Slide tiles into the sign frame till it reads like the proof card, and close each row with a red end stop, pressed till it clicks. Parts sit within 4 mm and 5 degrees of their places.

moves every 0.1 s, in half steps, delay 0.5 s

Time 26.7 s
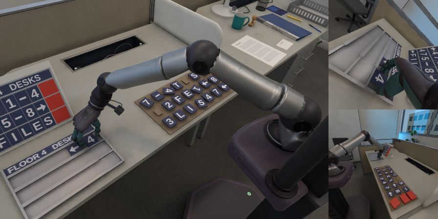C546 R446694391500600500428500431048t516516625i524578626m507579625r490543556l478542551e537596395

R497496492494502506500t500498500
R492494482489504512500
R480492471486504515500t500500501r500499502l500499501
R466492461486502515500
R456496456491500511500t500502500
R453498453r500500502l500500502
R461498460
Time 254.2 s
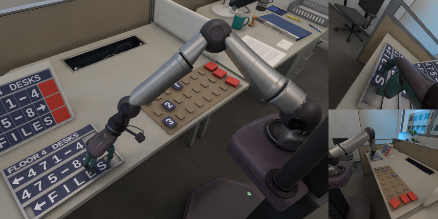C546 R461693362491599492427488433049t515515624i524578625m506578625r490542558l478541552e548590415

Rt500502500
R502500499
Rt500503500
hold
R504494501t500491500i500510500m500510500r500498503l500500501
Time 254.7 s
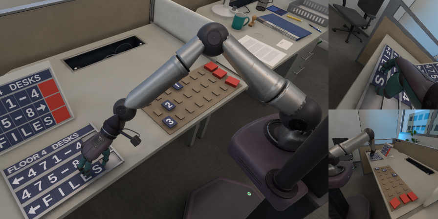C546 R458693359490599491427487433049t515515624i524578625m506578625r490542558l478541552e546591413

R505482503t500489500r500499505l501497503
R512464511500504500500t500488500l501498504
R523446524502512499500t500495500r500500504l501499502
R537442542501524497500t500499500m500501500l501500502
R549450559501534497500t500501500r500500502l500500502
R558464573501540497500r500500502
R565480582503544495500t500501500l500500502
R568490585503546495500
R571496586503548495500l501500502
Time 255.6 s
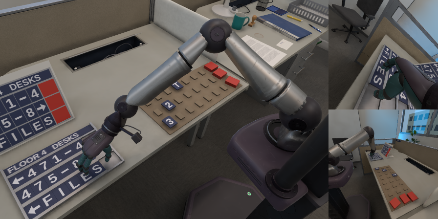C546 R460688361490599492425487435070t515504624i524588625m506588625r490541563l478539556e548587413

R572498588503548495500
R572500588503550495500l500500501
R570500588502550493500
R569500587502548493500
R569498587500548494500
